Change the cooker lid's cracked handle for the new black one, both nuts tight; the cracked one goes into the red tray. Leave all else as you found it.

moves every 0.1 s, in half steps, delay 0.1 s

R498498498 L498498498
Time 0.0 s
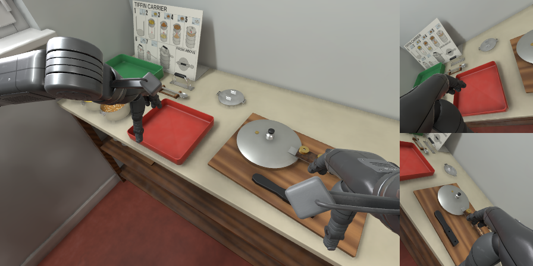C548 R543580282500600500521500598096t515488623i521606624m504606625r487607622l472604602e542545181 L464586338500600500479500402096t515512623i521394624m504394625r487393622l472396602e380553321

B504496500
B513487498
B523476497
B531469496
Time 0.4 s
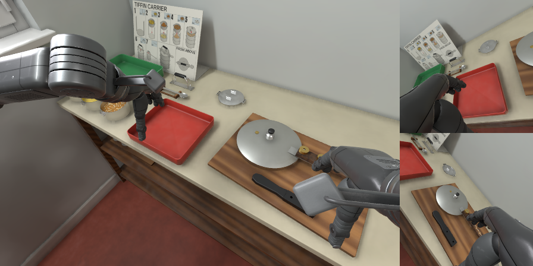C548 R547579283500600500522500598096t515488623i521606624m504606625r487607622l472604602e544545182 L467585339501600500479500402096t515512623i521394624m504394625r487393622l472396602e383553323

B534466496
B531469496
R494494499 B521478497
B509490499
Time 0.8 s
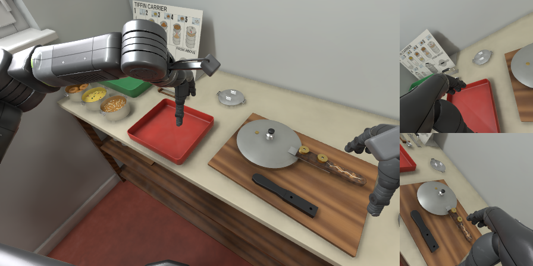C548 R567581294499600500523501597096t515488623i521606624m504606625r487607622l472604602e560545191 L488587351500600499477499403096t515512623i521394624m504394625r487393622l472396602e401553334

hold
hold
hold
hold
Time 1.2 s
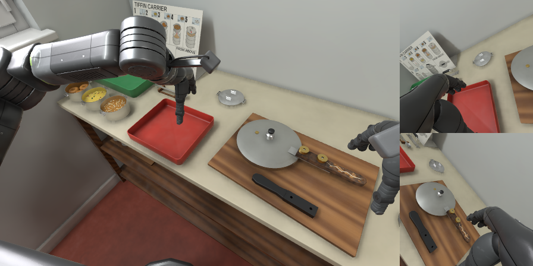C548 R565579293500600500523500597096t515488623i521606624m504606625r487607622l472604602e563545192 L486585350501600500477500403096t515512623i521394624m504394625r487393622l472396602e403552335

hold
hold
L494496499
hold
